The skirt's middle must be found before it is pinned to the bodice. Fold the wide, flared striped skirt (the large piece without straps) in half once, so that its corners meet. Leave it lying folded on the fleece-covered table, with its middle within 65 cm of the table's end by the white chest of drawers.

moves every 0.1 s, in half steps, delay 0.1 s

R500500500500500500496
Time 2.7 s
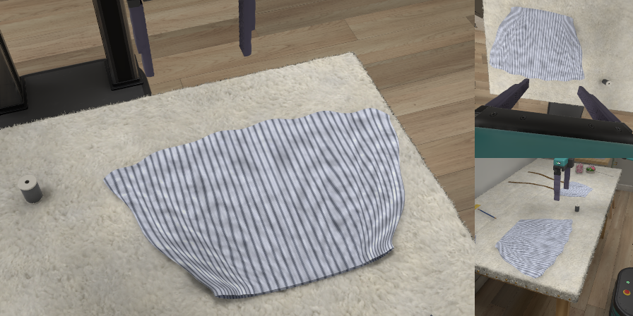C550 R480637412500600500404500471128e465572431

R510506503
R526514506500502500487
R549528510500506500500
R571540513500508502478
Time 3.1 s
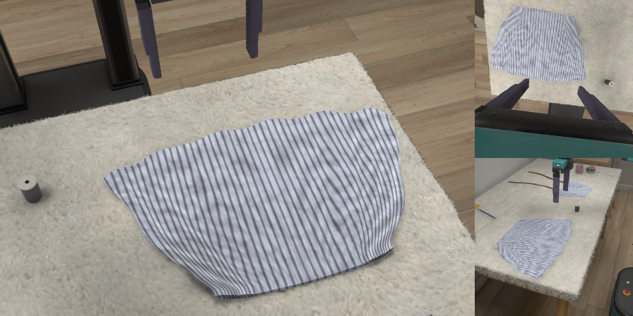C550 R483638413500600500404500471128e467573431

R587550518500510502500
R593554519500510500491
R593552519500510500500
R593552519500510500490
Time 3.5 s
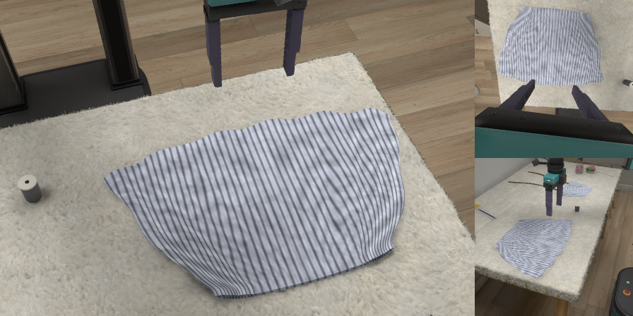C550 R500648416499600500402499478097e483582433

R593554519500510500500
R591552519500510500491
R591552519500510500500
R593552519500510500491
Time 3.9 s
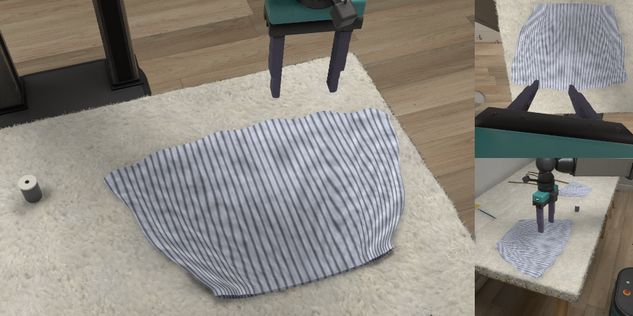C550 R522661421497600500401497486078e502591436

R593552519500510500500
R593552519500510500491
R591552521500510500500
R589552519500510500496
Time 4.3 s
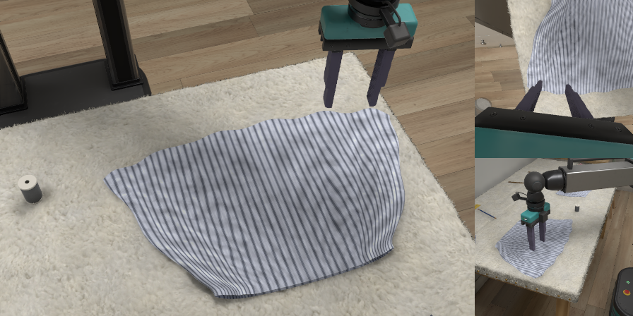C550 R539671425496600500400496493060e521601438

R575544516500508500500
R555530512500506498500
R532516506
R512506503
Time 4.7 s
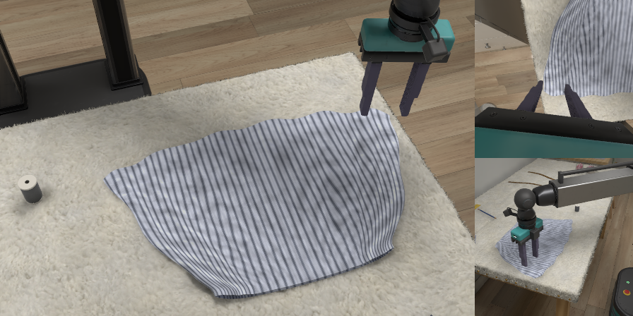C550 R556681428496600500400496500056e536609441

hold
hold
R500502500
R502522498500502500500
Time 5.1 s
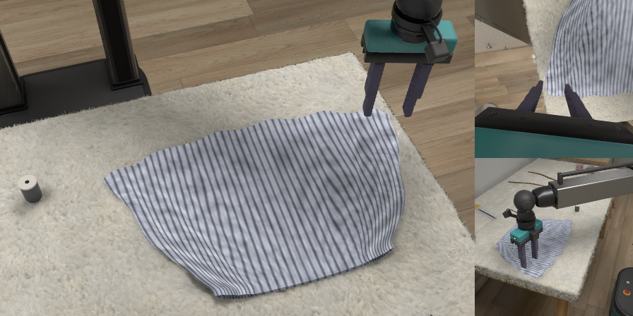C550 R557681429497600500400497499056e537610441

R506542498
R506554498500502500500
R504554498
R502542498
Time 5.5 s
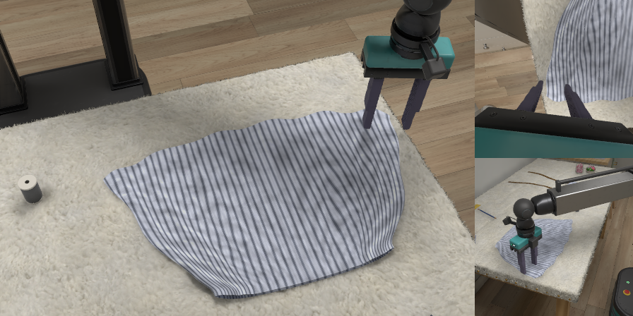C550 R558690428497600501400497501056e538617441

R502528500
R500514500
hold
R500510500
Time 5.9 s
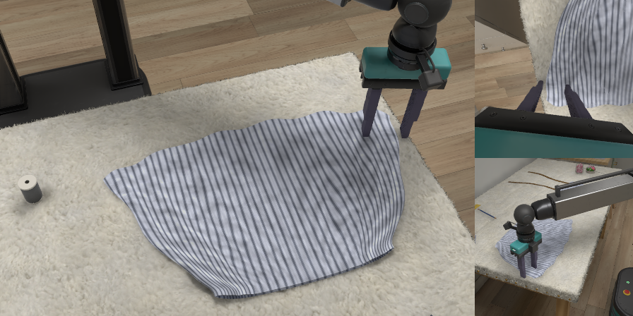C550 R558694428497600500400497501056e539622440

hold
R500510500500500502491
R498510500
R496508500500500502482
R494508502
R492508501500500500490
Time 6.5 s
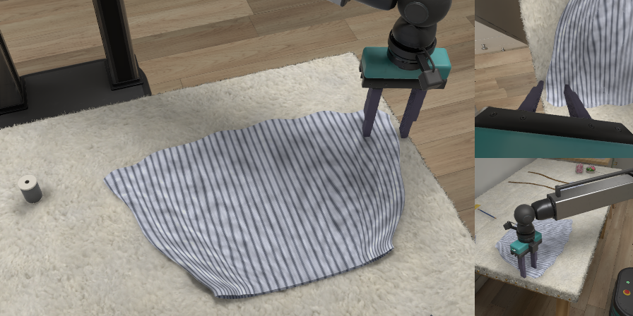C550 R558694428497600500400497501043e538622441

R492508501500500500490
R492508501502500500490
R492508501
R492508499500500500490
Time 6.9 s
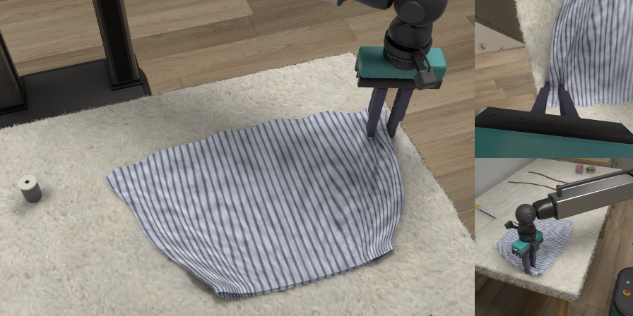C550 R556694428496600500400496501023e537622441

R488508501500500500490
R492508501500500500493
R490508499500500500494
R490510499
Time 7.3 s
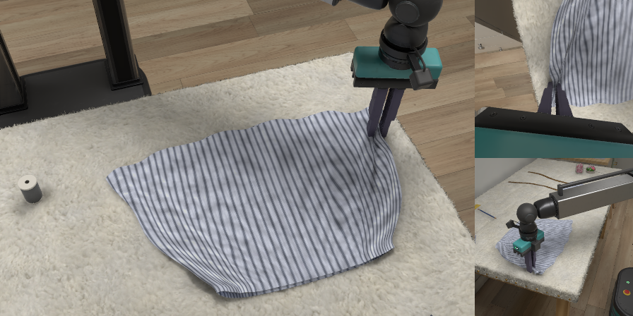C550 R554694428496600500400496501006e535621441

R490510499
R490510499
R490510499
R488508499
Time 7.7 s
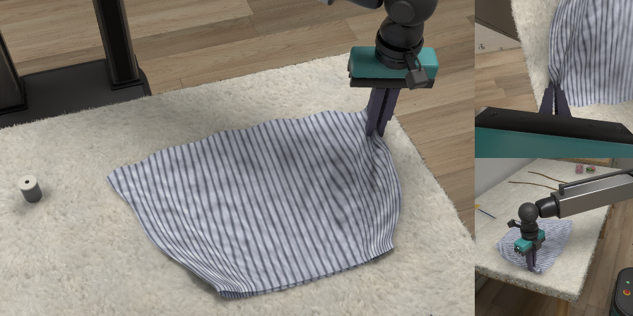C550 R553694428497600500400497501005e534621441

R490506499
R492502499
R490488497500502498500
R486474497501502492500
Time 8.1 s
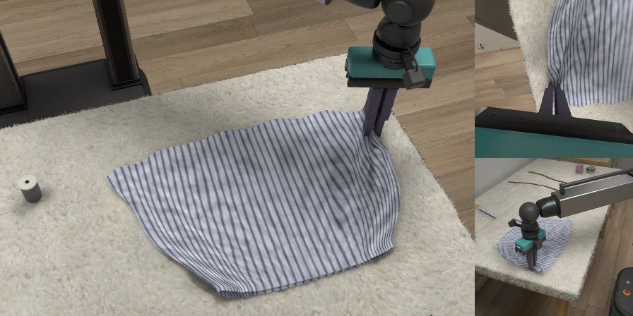C550 R552694428497600500400497501005e533621441

R484462495501504488495
R486464497501504488500
R492476497
hold
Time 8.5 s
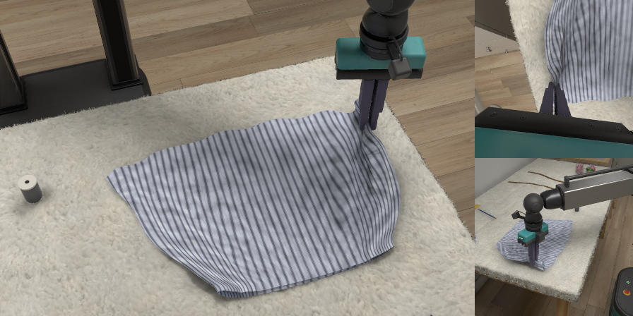C550 R549687428504600500400504503004e525616441

hold
hold
hold
hold
R488494497500494494500
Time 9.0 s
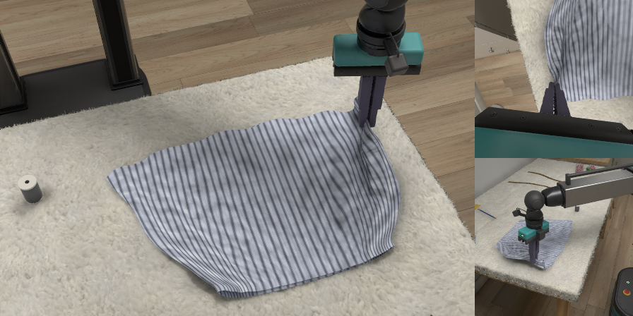C550 R549686427505600500400505504003e524614441

R475486492501488490500
R457476487501482482500
R445472484502476478500
R433474481502472476500
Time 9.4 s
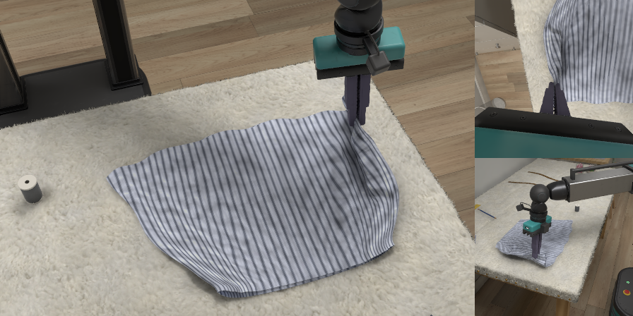C550 R542683426514599502401514493003e515612439

R429482479504472476500
R425492478506472476500
R422500476506470478500
R418502476505470480500
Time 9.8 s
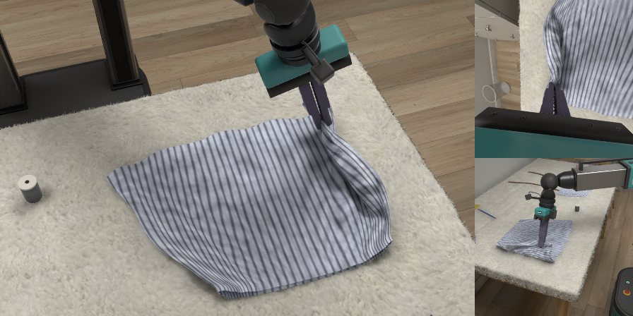C550 R527679421530595509409532474003e490611433

R414504476507472480500
R408506473507474482500
R400510471507476486500
R396510468507480488500
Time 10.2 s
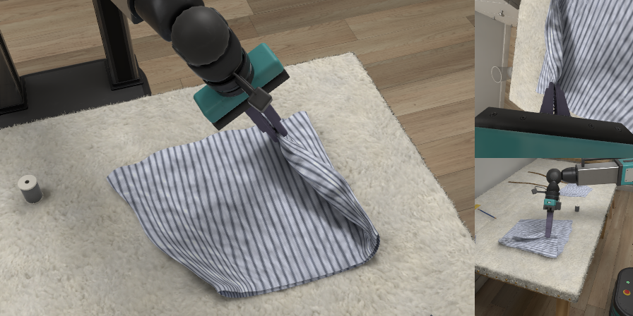C550 R508680415540589521421546459003e467615422

R394510468507482490500
R394510470505486492500
R394510470504488494500
R396512470504490494500
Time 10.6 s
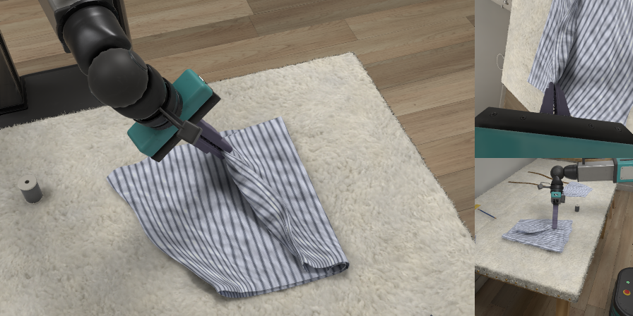C550 R485683409544585530430553452003e446620411

R398514470504494494500
R404516473
R412516473502498500500
R427518479502498500500
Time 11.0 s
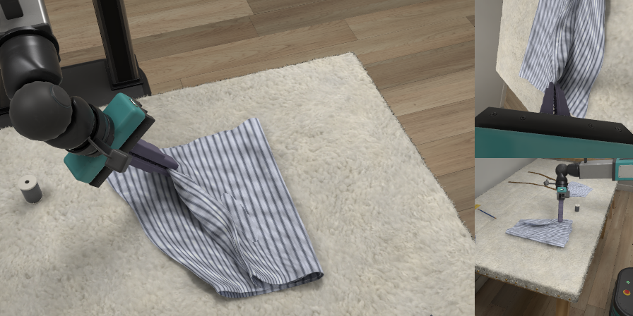C550 R467685403546582533434557451003e426624403

R443520482
R461516489
R476510494
R490504497
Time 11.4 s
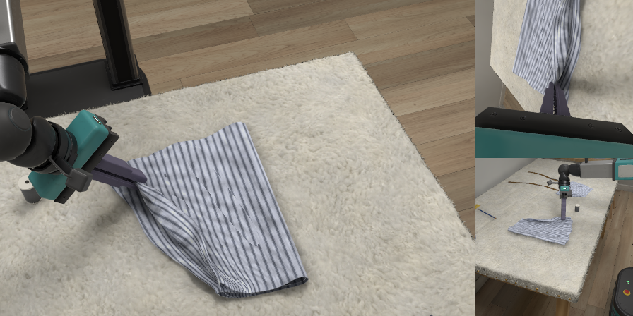C550 R453689399546582534434557452003e415627399

hold
R500500500
hold
R500500500500500498523
hold
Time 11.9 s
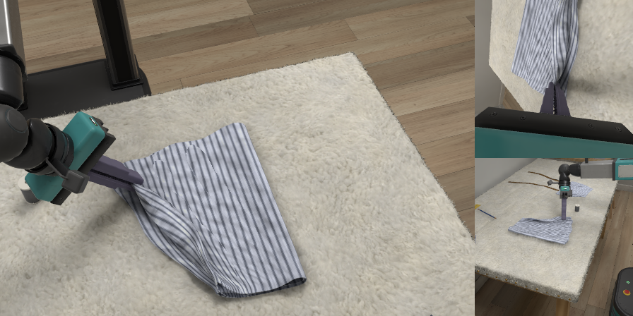C550 R452689399546582534434557451003e414628399

hold
hold
hold
hold
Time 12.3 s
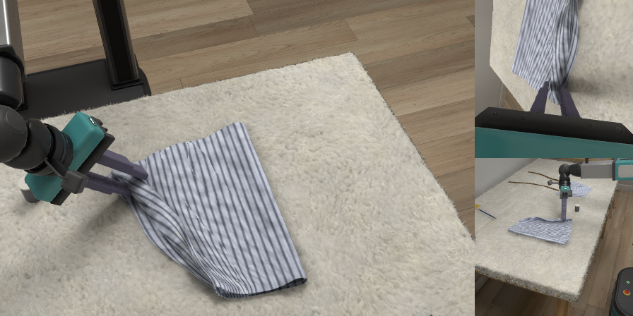C550 R452689399546582534434558451026e414628399

R500498498
R494490496
R489478491500500502507
R481462483498500502500
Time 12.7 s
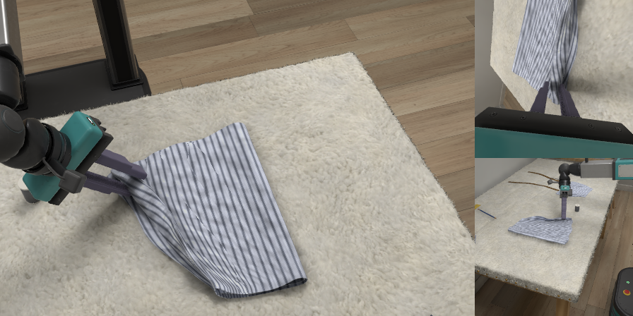C550 R452688398546582534434558451026e413627398

R478448474498502504519
R484440467493508512500
R495438460489512519514
R505436454486514523500
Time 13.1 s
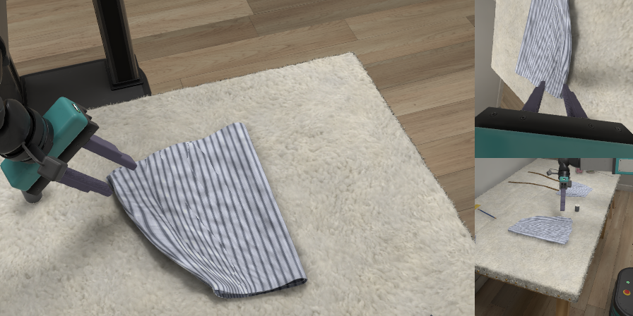C550 R448677392542586530429552452055e412617396

R510434451486518527514
R512434449484518529500
R511438453484518527506
R509450463486514521500
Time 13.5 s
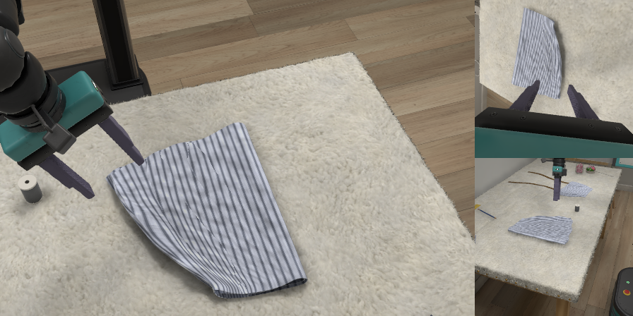C550 R450663382527595515415531457080e422599395

R504466474491508513500
R501484486495504508500
hold
hold
